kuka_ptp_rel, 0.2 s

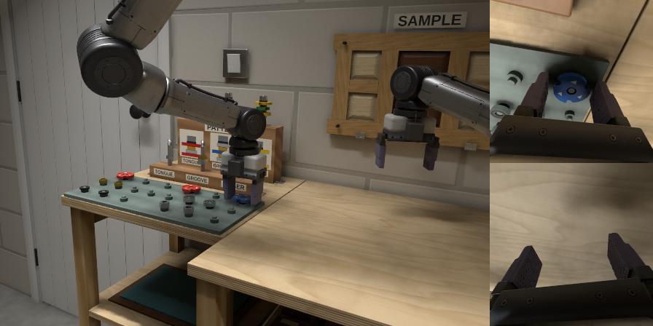R joints -13 8 -32 122 0 -106 32, 250 -99 129, 0 0 -100, 0 -100 0, 94. L joints 0 45 -51 107 28 -72 27, 262 258 28, 0 0 -100, -40 -92 0, 60. Torso joints 774. Base. Camera -631 189 325, 97 7 -24, 8 -100 3

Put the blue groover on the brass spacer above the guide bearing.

L: PTP_REL {A1 0.05, A2 -0.18, A3 -0.05, A4 -0.23, A5 -0.06, A6 0.07, A7 -0.04}
L: GRIP(54.5)
